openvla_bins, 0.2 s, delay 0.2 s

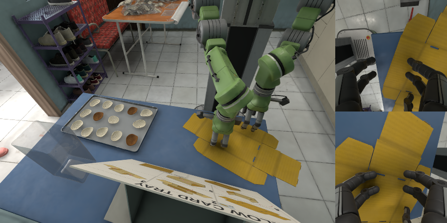R 199 85 652, 10 50 86, 22 -85 47, 53, tips 18 -36 134, 18 33 135, -18 33 135, -18 -34 135. L 328 33 669, 5 68 74, -34 70 -62, 70, tips 18 43 146, 18 -43 145, -18 -43 145, -18 43 145. Base. Camera 555, -5 -68 -73

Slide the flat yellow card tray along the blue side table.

129 129 123 119 137 144 143 128 128 128 128 129 129 128 128 128 128 122 132 126 141 115 128 135 137 141 128 128 128 128 128 128 128 128 128 128 128 128 128 128 128
